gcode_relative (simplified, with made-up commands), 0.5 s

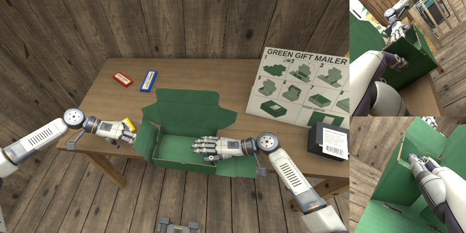R 501 -219 808, -4 45 -89, 14 89 44, 29, tips 55 104 74, 27 143 97, 5 153 102, -18 144 97, -40 123 85. L 522 130 877, -3 -37 -93, 6 93 -37, 96, tips 15 12 123, 24 -106 124, 7 -107 125, -10 -40 66, -21 -39 60. Base. Camera 182 -159 1533, 59 13 -80, 8 -99 -10

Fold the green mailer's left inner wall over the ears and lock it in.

T1 G91 G1 X8.4 Y-0.7 Z1.9 A-0.7 B-3.5 C0.1 S30.8
T1 M100 (thumb) 1.0 0.2 -0.3
T1 M100 (little) 1.0 0.1 -0.1
T2 G91 G1 X0.1 Y-0.2 Z0.0 A-0.2 B-0.1 C0.0 S96.0
T2 M100 (middle) -1.0 1.2 0.2
